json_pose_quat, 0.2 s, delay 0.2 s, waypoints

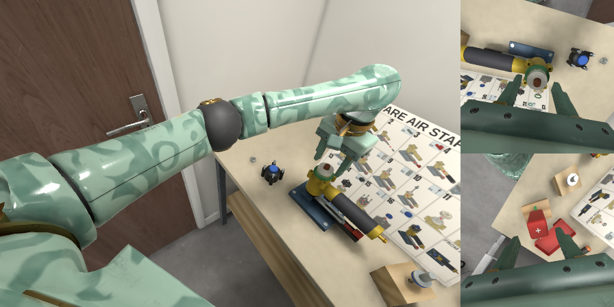R 312 -383 264, 0 1 -100, 93 38 0, 66. L 541 -26 182, 0 0 -100, 48 88 0, 56. Base. Camera 130 39 571, 60 33 -73, 49 -87 0
{"right": {"position": [0.312, -0.383, 0.264], "rotation": [0.003, -0.557, -0.830, -0.003], "gripper": 0.066}, "left": {"position": [0.541, -0.026, 0.182], "rotation": [0.002, -0.249, -0.969, -0.001], "gripper": 0.056}, "base": [0.000, 0.000, 0.000]}

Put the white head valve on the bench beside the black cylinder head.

{"right": {"rotation": [0.004, -0.560, -0.829, 0.000]}, "left": {"position": [0.541, -0.026, 0.168], "rotation": [0.002, -0.247, -0.969, 0.002]}}
